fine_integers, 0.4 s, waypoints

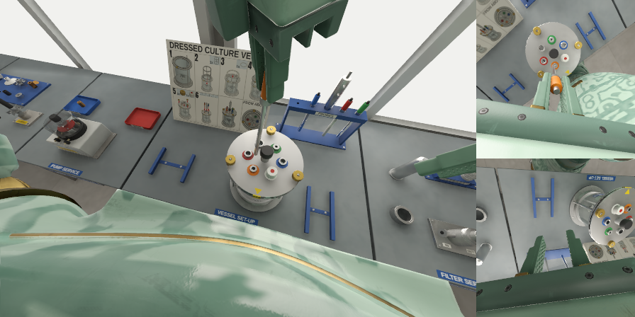R 294 -254 1163, 1 24 -97, -25 94 23, 34. L 298 23 1253, 14 -16 -98, -77 -64 -1, 16. Base. Head 15 62. Camera 118 16 1384, 46 12 -88, 25 -97 0
29363,-25434,116345,-3925,30544,3690,3409,29793,2264,125321,27475,-12978,3028,1586,0,0,0,2554,10747

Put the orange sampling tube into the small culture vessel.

29451,-25423,116324,-3922,30548,3685,3409,28486,2019,122131,27430,-12955,2863,0,-8,-8,-1,2539,10740
